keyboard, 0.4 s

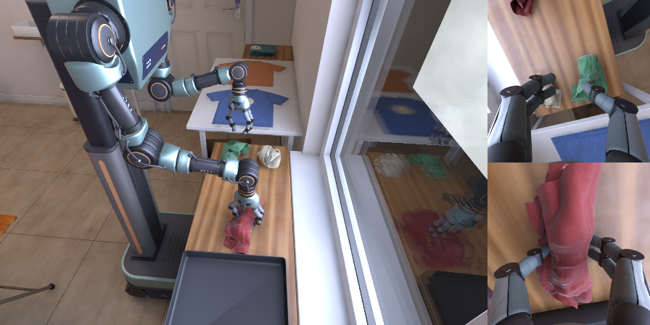R 18 828 633, 1 100 3, 95 0 -32, 58, tips 0 -38 145, 12 37 147, -12 37 147. L -9 665 968, 2 97 -24, -87 13 47, 40, tips 0 29 145, 12 -28 146, -12 -28 147. Base. Camera 846, 1 66 75, 100 -1 0

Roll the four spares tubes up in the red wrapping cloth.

R> x25 thumb 0 8 0 index 0 -14 0 middle 0 -15 0
